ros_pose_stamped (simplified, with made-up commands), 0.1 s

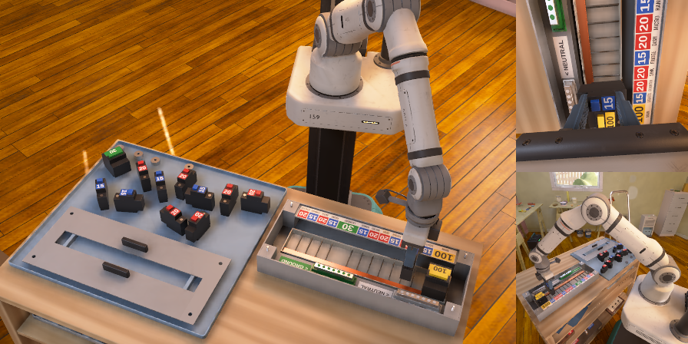R 621 230 913, 0 -1 -100, -98 21 0, 39. Base. Camera 1563 72 2003, -72 -14 -68, -18 98 -2
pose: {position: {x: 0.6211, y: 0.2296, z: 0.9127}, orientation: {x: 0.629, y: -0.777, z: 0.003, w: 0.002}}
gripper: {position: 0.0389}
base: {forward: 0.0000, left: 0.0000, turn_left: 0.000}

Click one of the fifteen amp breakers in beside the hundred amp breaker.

pose: {position: {x: 0.6252, y: 0.2527, z: 0.9044}, orientation: {x: 0.623, y: -0.783, z: -0.001, w: 0.000}}
gripper: {position: 0.0292}
